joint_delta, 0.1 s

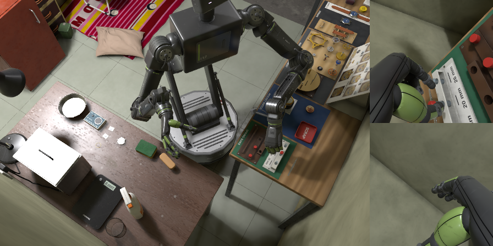R joints 21 32 12 139 20 -72 104, 492 -300 1215, 84 54 -7, 54 -84 6, 96, tips 15 -12 123, 21 106 124, 4 106 125, -13 107 122, -28 104 102. L joints 55 35 -69 100 31 -63 11, 557 114 873, 31 29 -90, -69 73 0, 13, tips 15 -27 124, 15 -67 126, 6 -43 73, -9 -40 65, -21 -39 59. Torso joints 434. Base. Camera 946 -460 2338, -42 15 -90, 40 92 -3

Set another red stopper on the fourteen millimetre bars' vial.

L464464483549425444566501t500500500i500500500m500500500r500500501l500500500 B500500500
